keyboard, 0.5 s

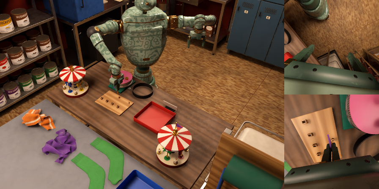R -180 1252 1516, 0 100 0, 60 0 80, 5. L 427 1034 1795, 0 100 0, 98 0 19, 110. Base. Camera 1352, 0 65 76, 100 -1 0

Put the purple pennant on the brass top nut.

R> a89 r64 w27 q1 x5
